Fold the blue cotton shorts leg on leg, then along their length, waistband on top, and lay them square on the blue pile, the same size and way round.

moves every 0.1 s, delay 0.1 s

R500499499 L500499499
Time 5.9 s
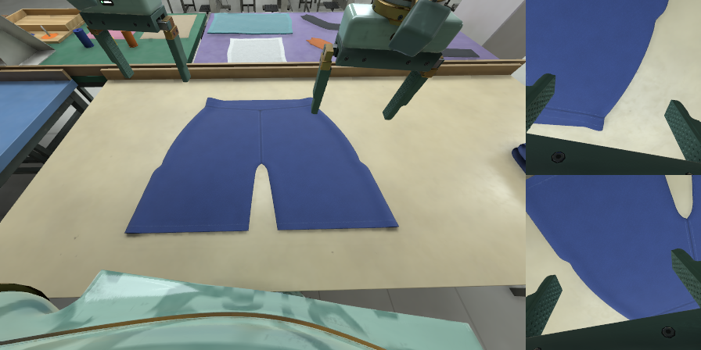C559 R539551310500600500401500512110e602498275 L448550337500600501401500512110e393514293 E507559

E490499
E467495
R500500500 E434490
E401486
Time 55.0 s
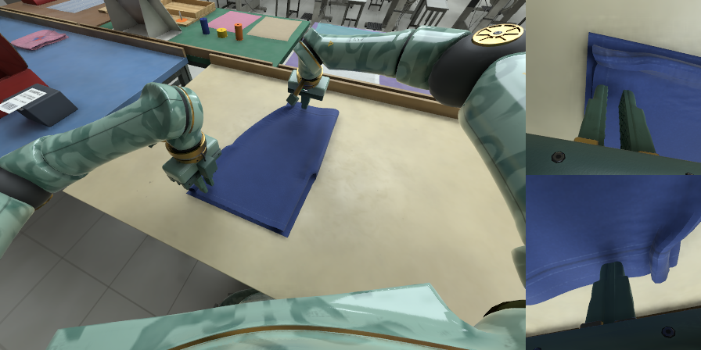C557 R540600386516592535408501540000e572532310 L464600303498600496549504587014e399562281 E494557

R500499499
hold
hold
R498500501 L499500500
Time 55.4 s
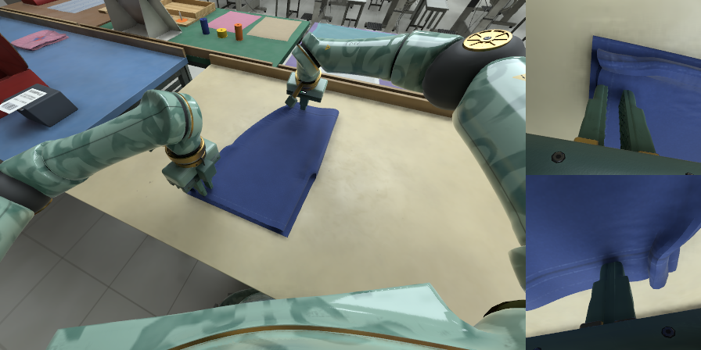C557 R540601387516592535408500540000e572532310 L464601302498600496549505587014e399563281 E494557

R496500501 L498501501
R495500501501500500500 L496501501499499500500
R495500502 L496501501
R495500502 L497501501500500500500
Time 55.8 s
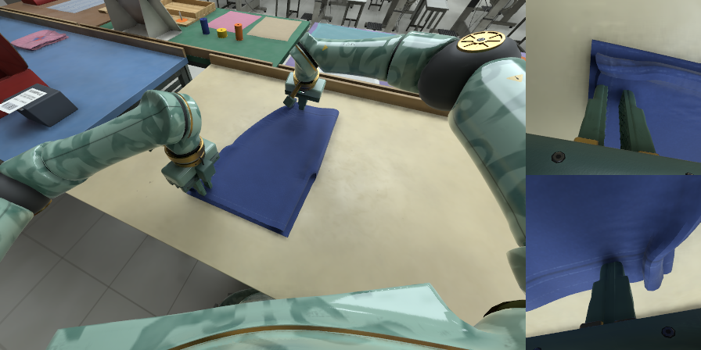C557 R538601387516592536408500540000e570533310 L463601303498600495549505587014e399563280 E494557

R495500501 L497501501
R495500501 L496500501
R495500502 L496500501
R495500502 L496500501
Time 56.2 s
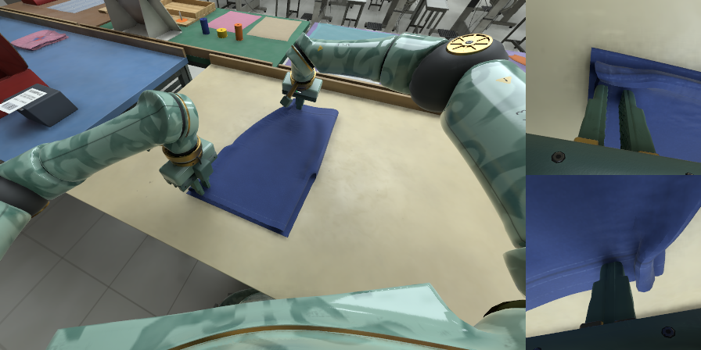C557 R536602388516592536408500540000e567533311 L461602303498600495549505587014e398563279 E494557

R494499501 L497500501
R494499501500500501500 L497500501
R495499502 L496500501
R495500502 L496500501
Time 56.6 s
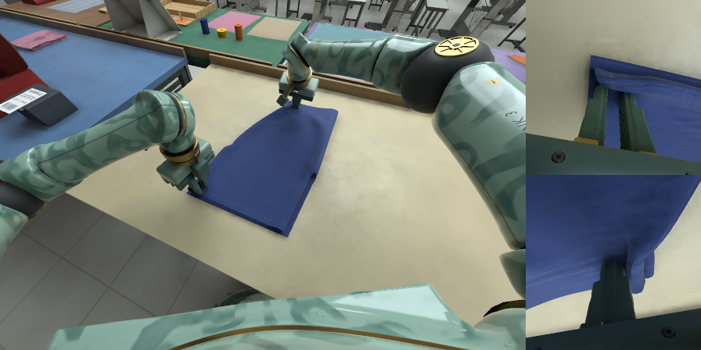C557 R534601389515592536408500540000e564534311 L460602304498600495549505587014e397564279 E494557

R495500502 L496500501
R495499502 L496499500
R495499502 L496499500
R495499501 L496500501
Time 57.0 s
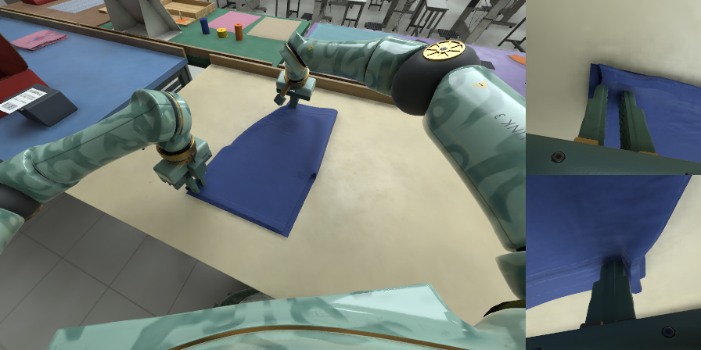C557 R531602390515592536408500540000e561535311 L458602305498600495549505587014e395564278 E494557

R495500501 L497500501
R495500502 L497499501
hold
hold
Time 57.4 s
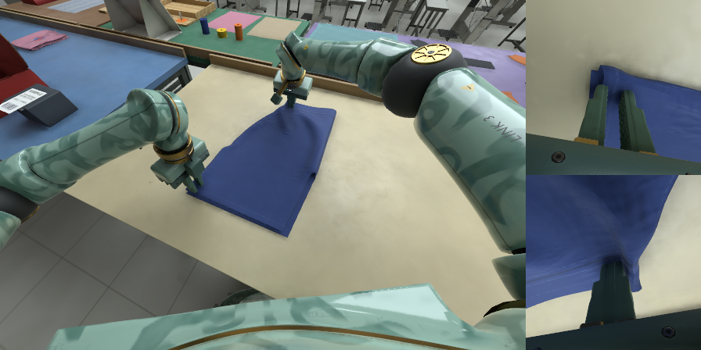C557 R529602391515592536408499540000e558536311 L456602305498600495549505587014e394564277 E494557

hold
hold
L500500499
R500501500 L500501499
R500502500 L500502500
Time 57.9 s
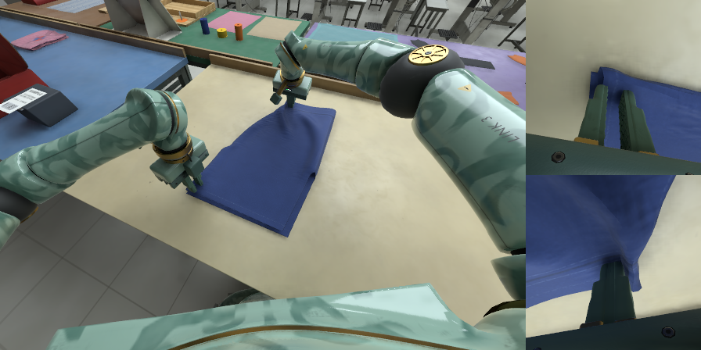C557 R529602391515592536408499540000e558536311 L456602305498600495549505587014e394564277 E494557

R500502501 L500503500
R500502501 L500503499
R500502500 L500502499
L500502500
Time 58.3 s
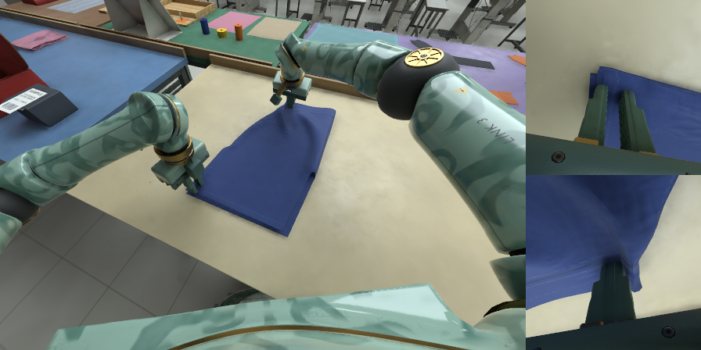C557 R529602392515592536408499540000e557537311 L456604305498600495549505587014e395565277 E494557

R501502501
hold
L500502499
R500502500
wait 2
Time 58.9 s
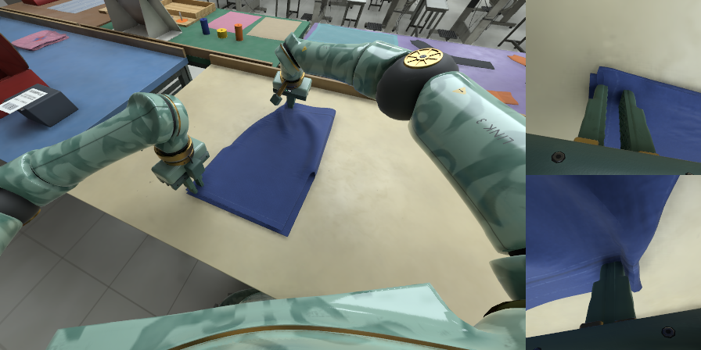C557 R529602392515592536408499540000e557537311 L456604306498600495549505587014e394565276 E494557

R501503501 L499503500
hold
R500502500 L500502499
hold
hold
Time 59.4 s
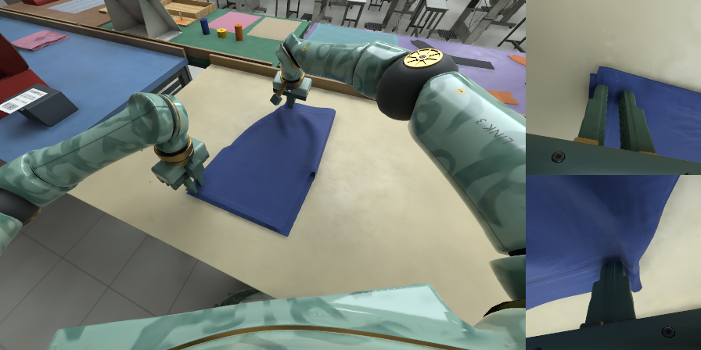C557 R529602392515592536408499540000e557537311 L456604306498600495549505587014e394565276 E494557

hold
R501502500
R503502499
R504502498
R504501498
R504501498
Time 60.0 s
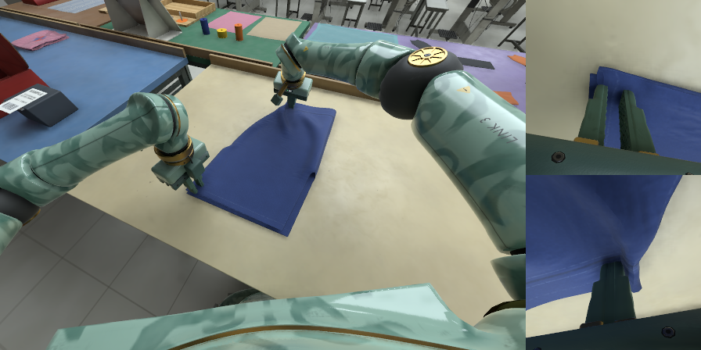C557 R530602391515592536408499539000e558537311 L456604305498600495549505587014e394565276 E494557

R504502498
R505502499
R505501499
R504501498
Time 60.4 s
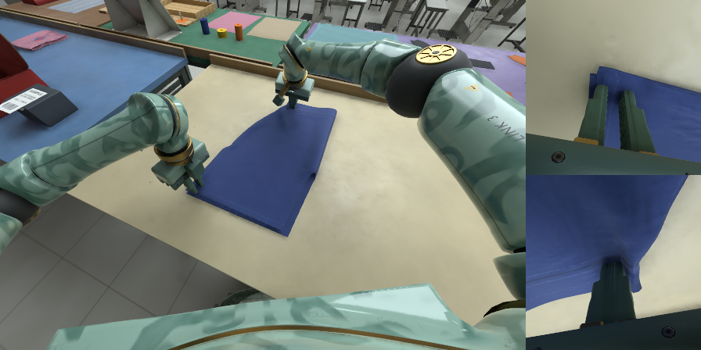C557 R531602391515592536408499539000e560536311 L456604305498600495549505587014e394565276 E494557

R504502498
hold
hold
hold
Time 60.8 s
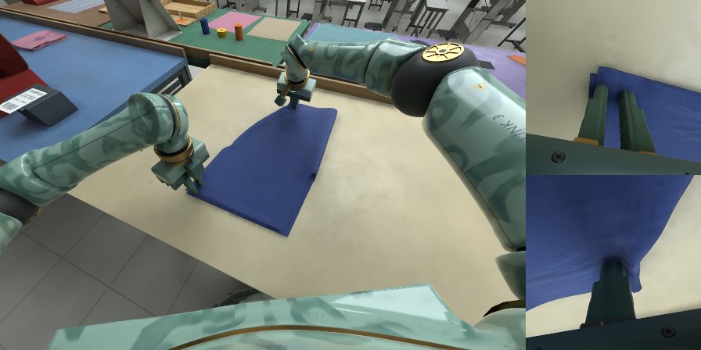C557 R532602390515592536408499540000e562536311 L456604305498600495549505587014e394565276 E494557

hold
R503502499
R504502498
R505502498
R505502499
R505501499
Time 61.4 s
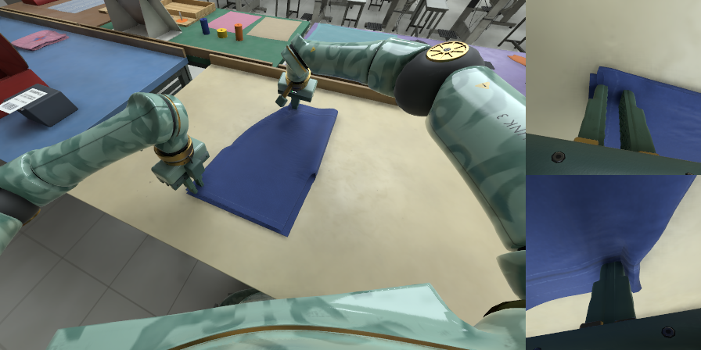C557 R533603390515592536408499539000e563535311 L456604305498600495549505587014e394565276 E494557

R504501498
hold
hold
hold
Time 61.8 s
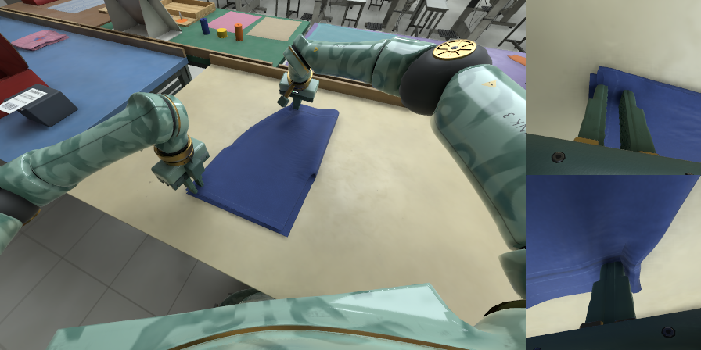C557 R534602390515592536408499539000e565535311 L456604305498600495549505587014e395565276 E494557

R501502500500500500510
R500502501499500501507
R499501501498500501508
R498502501499500502500
R497502501499500503509
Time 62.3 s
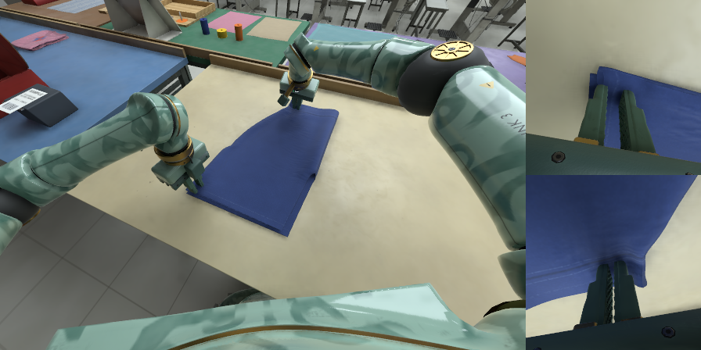C557 R534602390514593535408499539006e564535311 L456604306498600495549505587014e394565276 E494557

R497501500499500503500
R497502500499500502505
R497502501499500501500
R497502501499500501506
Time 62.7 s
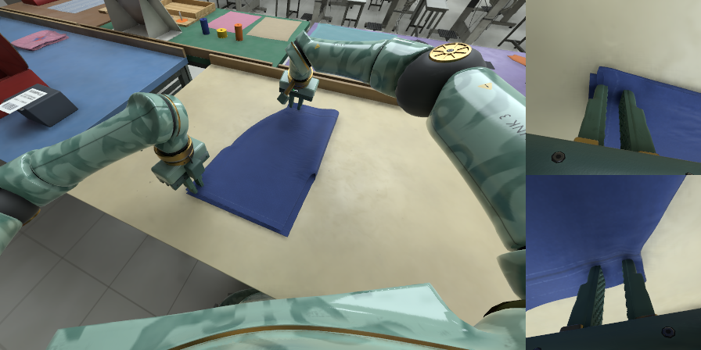C557 R533602390510593534408496540019e564536311 L456604305498600495549505587014e394565276 E494557

R497502501498500501500
R498503501498500501505
R497503501498500501500
R498502500498500501505
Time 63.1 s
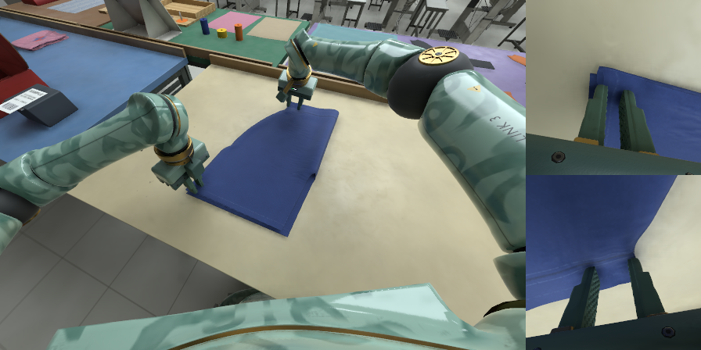C557 R531602391509594532408495540030e561537311 L456604306498600495549505587014e394565276 E494557

R497502501
R497502501499500501503
R497502500498500501500
hold
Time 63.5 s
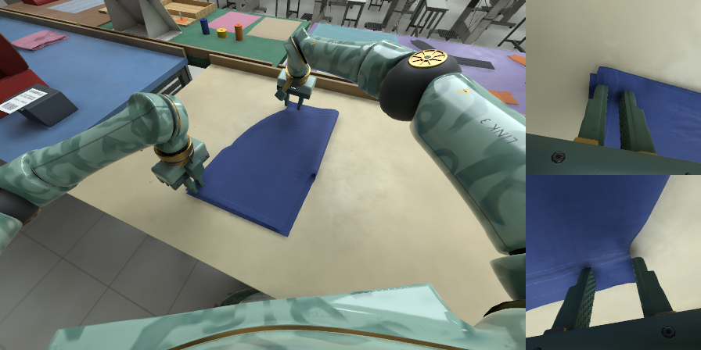C557 R530602391508595530408495540038e558538311 L456604306498600495549505587014e394565276 E494557

hold
R497493499
R496484498499499501504
R496480493
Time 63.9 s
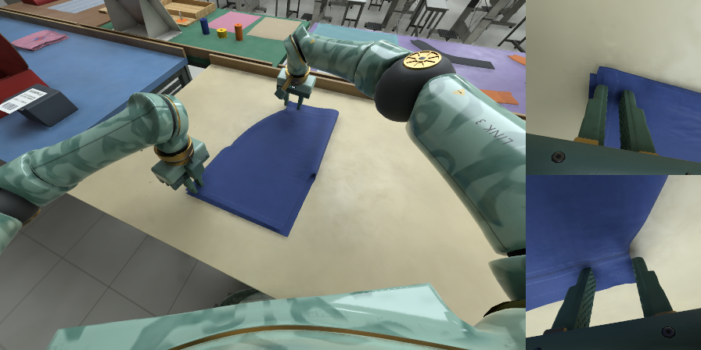C557 R530601391508595529408496540038e556538311 L456604305498600495549505587014e394565276 E494557

R496480485498500501500
R496482474495500501500
R495484465494500500505
R495489459494500500500
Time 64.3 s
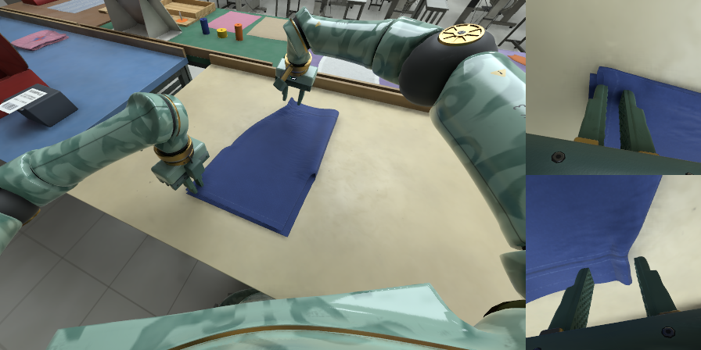C557 R528593385507596525408496539042e563530311 L456604305498600495549505587014e394565276 E494557

R495495457494500501500
R494499455494500501500
R493500453493500501505
R492501451493500502500
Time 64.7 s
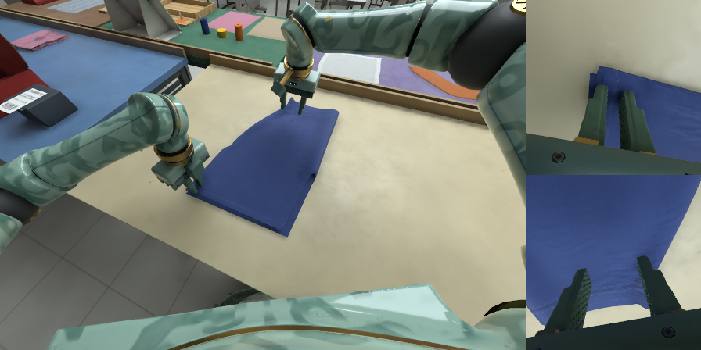C557 R525590366506598518408498540047e574523309 L456604305498600495549505587014e394565276 E494557

R492502450493500502500
R491502449494500502500
R491502449494500502504
R491503450494500502500
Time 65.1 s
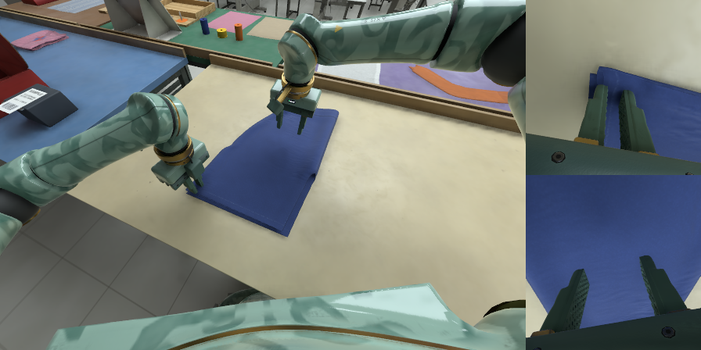C557 R521591345503600509408499540052e582521307 L456604305498600495549505587014e394565276 E494557

R491503453495500502500
R491503456495500501500
R492504458496500501500
R492507462497500501500
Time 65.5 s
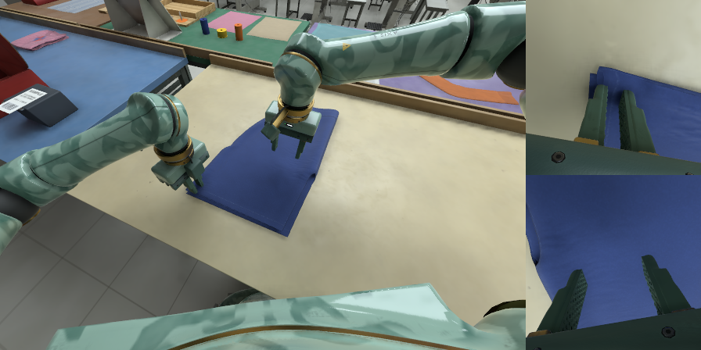C557 R517592324500600502408499540056e585522306 L456604305498600495549505587014e394565276 E494557

R492510467497500501500
R492513471497500501500
R493515474
R494515477
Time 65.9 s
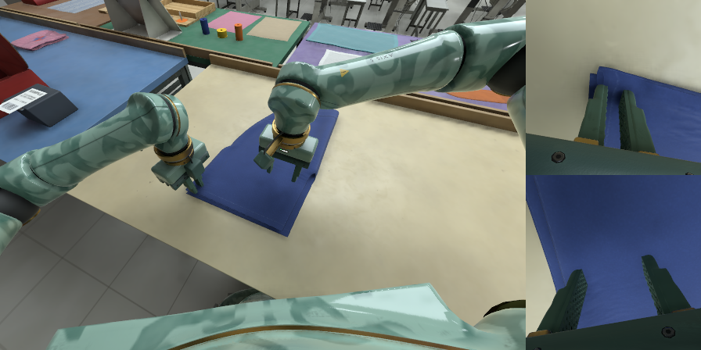C557 R514597309499600498408500540056e584525307 L456604305498600495549505587014e394565276 E494557

R495513481499500501500
R497507489
hold
hold
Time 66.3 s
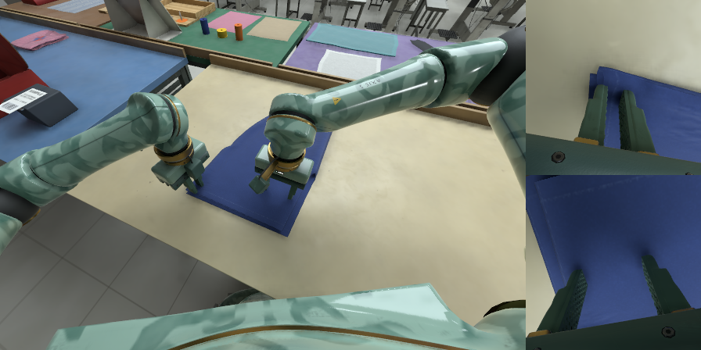C557 R512602301498600497408499540056e582529308 L456604305498600495549505587014e394565276 E494557

hold
hold
R500500500
R500501501
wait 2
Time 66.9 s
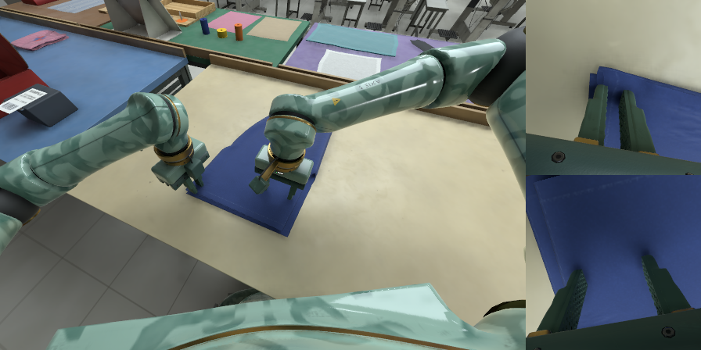C557 R512602302498600497408499540056e582529308 L456604305498600495549505587014e394565276 E494557

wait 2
R500501500
R500502500
R500503499 L500503499
R500503499
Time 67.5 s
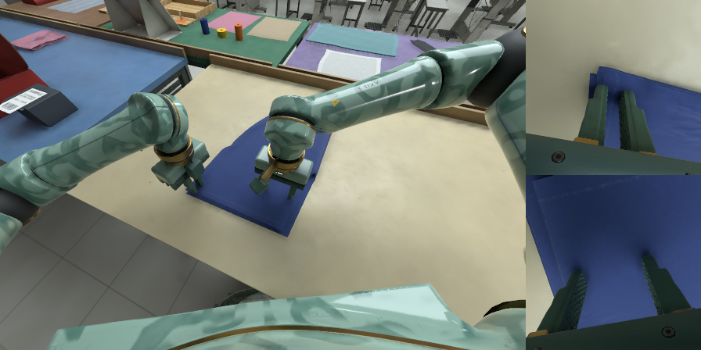C557 R512603302498600497408499540056e582529308 L456604305498600495549505587014e394565276 E494557

R500503500
R500503500
R500503499
hold
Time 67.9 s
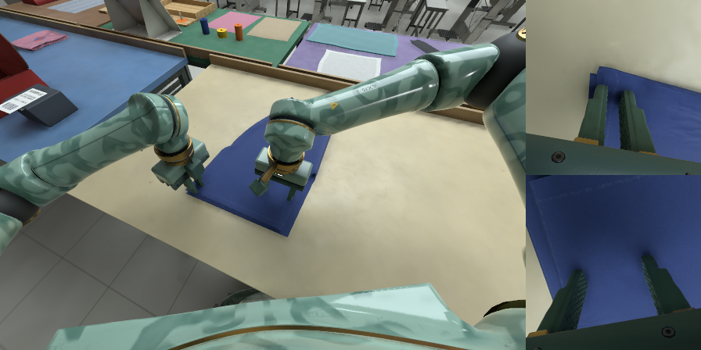C557 R512604302498600497408499540056e582530308 L456604306498600495549505587014e394565276 E494557

hold
hold
R500503500
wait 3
R499503499 L499503499
R499503497 L499503497
R498502495 L498503495
R497502493 L497503493
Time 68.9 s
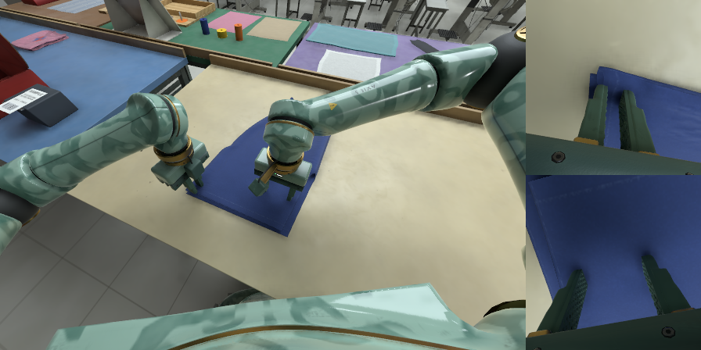C557 R511604301498600497408500540056e581530308 L456604305498600496549505587014e394565276 E494557

R497502492 L496502492
R496502491 L496502491
R496502490 L496503490
R496502489 L495503489
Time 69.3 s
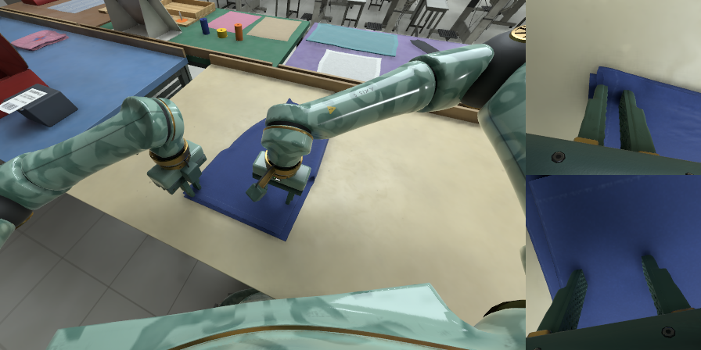C557 R510604299498600498408499540056e580530309 L455604303498600496549505587014e392565275 E494557

R496502489499500500500 L495502489
R496502489 L495502489
R496502488 L495503489
R495502488 L495502488
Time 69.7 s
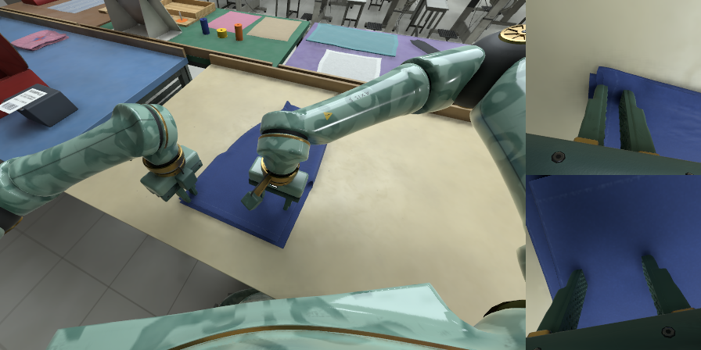C557 R509604295499600497408500540056e578531309 L453604299498600496549505587014e390564272 E494557

R495502489 L495502488
R496502489 L495502490
R496502489 L496502490
R497502490 L496502491
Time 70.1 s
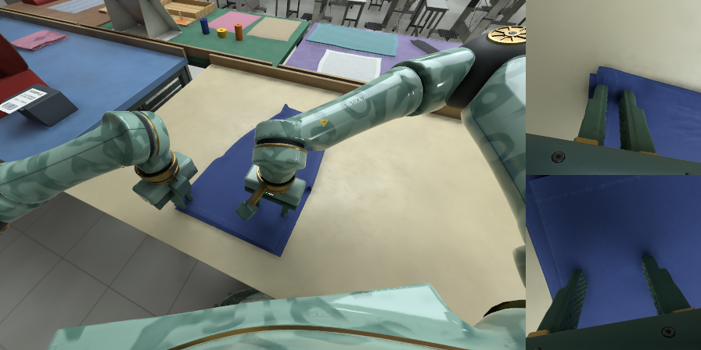C557 R507604291499600497408500540056e575531310 L451604294498600496549505587014e387564270 E494557

R497502491 L496502492
R497502492 L497502492
R498502494 L497502493
R499502496
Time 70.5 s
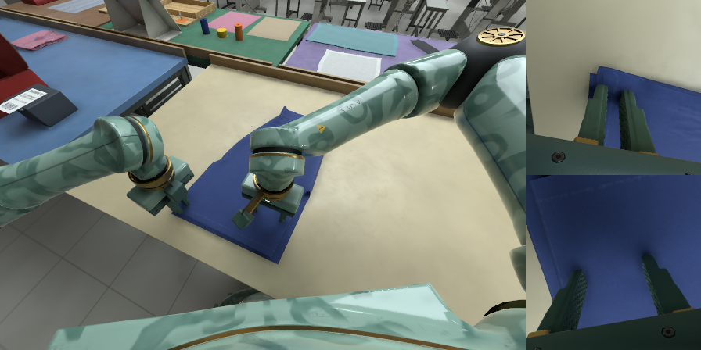C557 R505604287499600497408500540056e573532310 L450604291498600496549505587014e385563268 E494557

hold
hold
R500493498 L499493498
R501483498499501500500 L499484499500499500503
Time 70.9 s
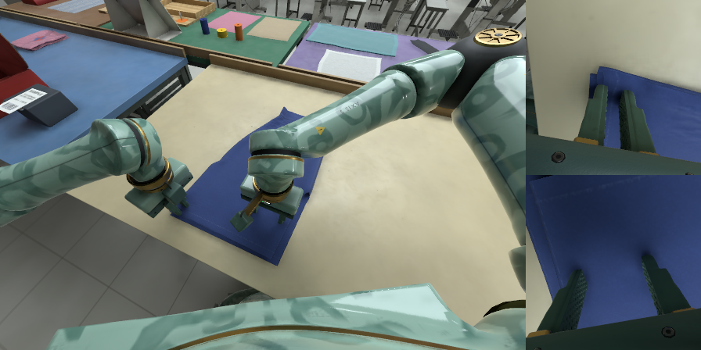C557 R505604287499600497408500540056e572532310 L450604291498600496549505587014e385563267 E494557

R501480500500503500500 L500480500500498500500
R502482501500504500500 L501481500500498501500
R503483502500504500500 L500483501500498501500
R504484503500505500500 L499485502501497500505
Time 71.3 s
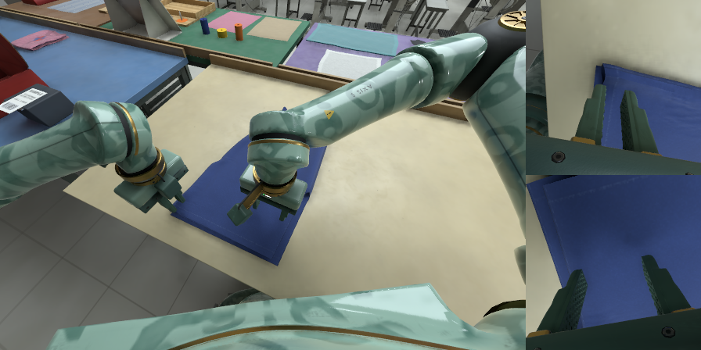C557 R506597287498600497410500543056e574527310 L450596290498600496547505588017e384556270 E494557

R506484505500507500500 L499485503501496500500
R508484507500508499500 L498484504501496500503
R510485509500509499500 L497484505500495500500
R512485511500510500497 L495485506500494500503
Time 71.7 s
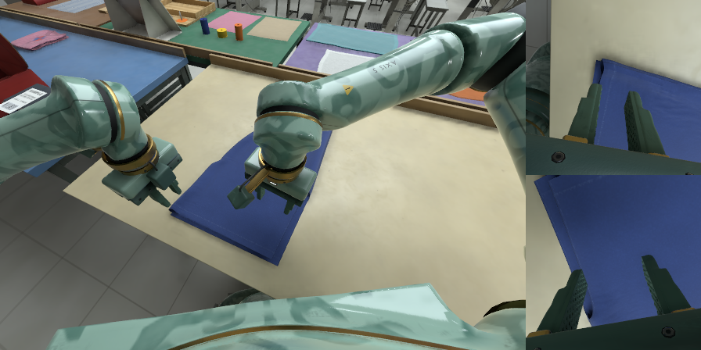C557 R508590289499600497414500552056e578523308 L449589292498600497542504591025e383550271 E494557

R515485513500512500500 L494486507501493500500
R516486515500513499500 L494486509501492500504
R518487517500514499500 L492487510501492500500e497494498
R521488520501515499500 L491489511501491500503
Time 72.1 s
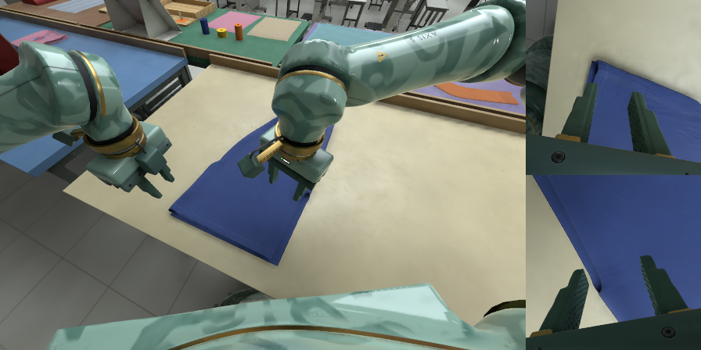C557 R514583295498600497425501566053e586520305 L447583295499600498532503595032e382544271 E494557

R523490522501516499500 L490490512500491500500
R523491522500517499497 L489491513500490500504
R524492523500517499500 L489493514501490500500
R525494524501517499500 L489494513501490500503
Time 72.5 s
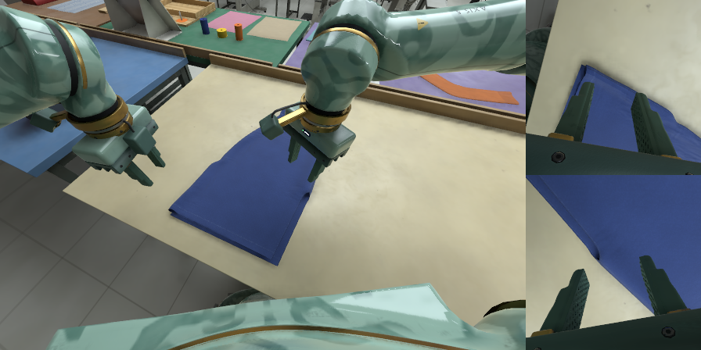C557 R524578304499600498444501583050e597518301 L442578301499600498518502598039e380542270 E494557

R525496524501517499500 L489495513501490500500
R524496523501517499497 L489496513501490500500
R522497522501516500500 L489498513500491500500
R522498521501515500500 L489499512500491500504
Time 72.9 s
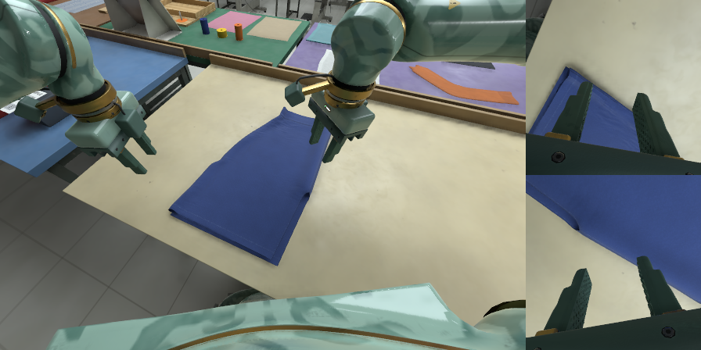C557 R535576315499600499467501594047e605518296 L437576307500600499503501600042e379540268 E494557

R520499519500513499500 L491499510500492500500
R517499516500511499500 L493499508500493500500
R509499509501506499500 L495499505
R503500502501502500500
